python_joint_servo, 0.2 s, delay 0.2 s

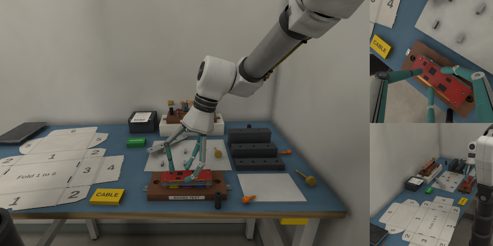R joints 60 91 -103 109 -83 47 -88, 275 -363 60, -4 31 -95, 10 -95 -31, 47, tips 0 -28 199, 27 15 200, -27 14 200. Torso joints 530. Base. Camera -218 -435 435, 91 11 -41, 10 -99 -4
arm.servo_j([1.051, 1.583, -1.799, 1.895, -1.443, 0.823, -1.532])
arm.gripper.move(0.047)
arm.move_thumb(0.000, -0.028, 0.199)
arm.move_index(0.027, 0.015, 0.200)
arm.move_middle(-0.027, 0.014, 0.200)
torso.move(0.530)
base.move(0.000, 0.000, 0.000)

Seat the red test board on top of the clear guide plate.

arm.servo_j([1.041, 1.577, -1.806, 1.889, -1.445, 0.806, -1.536])
arm.gripper.move(0.023)
arm.move_index(-0.009, 0.008, 0.188)
arm.move_middle(-0.014, 0.012, 0.197)
